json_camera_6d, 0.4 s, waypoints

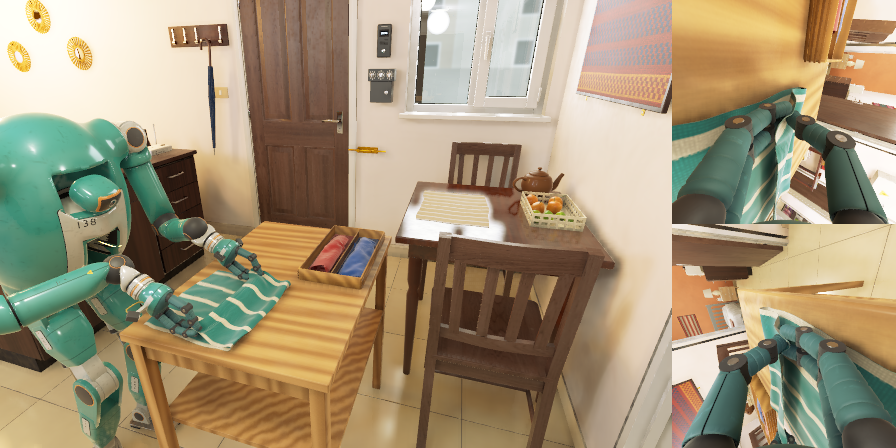R -339 247 875, 81 58 -4, -50 72 48, 0, tips 0 -5 146, 12 4 148, -12 4 146. L -236 150 1097, 81 58 -5, 48 -73 -48, 0, tips 0 10 146, 12 0 146, -12 0 147. Base. Camera 1356, -1 -92 -39
{"right": {"position": [-0.339, 0.247, 0.875], "rotation": [-0.307, 0.370, -0.877, -0.499, 0.722, 0.480], "gripper": 0.000, "thumb": [0.000, -0.005, 0.146], "index": [0.012, 0.004, 0.148], "middle": [-0.012, 0.004, 0.146]}, "left": {"position": [-0.236, 0.150, 1.097], "rotation": [0.318, -0.369, 0.873, 0.485, -0.728, -0.484], "gripper": 0.000, "thumb": [0.000, 0.010, 0.146], "index": [0.012, 0.000, 0.146], "middle": [-0.012, 0.000, 0.147]}, "base": [0.000, 0.000, 0.000]}

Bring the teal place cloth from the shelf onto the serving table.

{"right": {"position": [-0.346, 0.245, 0.877], "rotation": [-0.308, 0.370, -0.877, -0.499, 0.722, 0.480], "gripper": 0.000, "thumb": [0.000, 0.008, 0.139], "index": [0.012, -0.008, 0.142], "middle": [-0.012, -0.005, 0.142]}, "left": {"position": [-0.244, 0.150, 1.099], "rotation": [0.317, -0.369, 0.873, 0.485, -0.728, -0.484], "gripper": 0.000, "thumb": [0.000, -0.002, 0.140], "index": [0.012, 0.008, 0.143], "middle": [-0.012, 0.008, 0.143]}, "base": [0.000, 0.000, 0.000]}
